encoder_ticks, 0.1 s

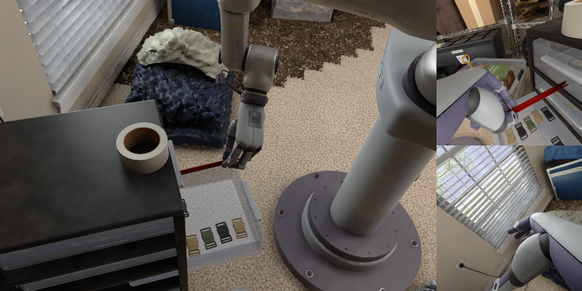R joints -7 55 132 6 -69 63, 563 -117 788, 57 72 -40, 72 -67 -20, 106, tips 16 -12 136, 28 115 137, 5 116 138, -18 116 134. L joints 2 80 95 98 -64 31, 394 289 548, 28 24 -93, 58 -81 -4, 5, tips 16 -39 136, 23 -62 137, 6 -60 137, -11 -28 71. Camera 206 824 1244, 25 -61 -75, -91 -42 5
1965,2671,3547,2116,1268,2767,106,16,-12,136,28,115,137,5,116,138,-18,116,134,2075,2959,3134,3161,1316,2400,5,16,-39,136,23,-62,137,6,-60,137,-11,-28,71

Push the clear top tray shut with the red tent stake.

1965,2671,3547,2116,1268,2767,106,16,-12,136,28,115,137,6,116,138,-18,116,134,2073,2960,3136,3158,1316,2405,0,20,-72,121,22,-46,129,5,-43,128,-11,-28,70
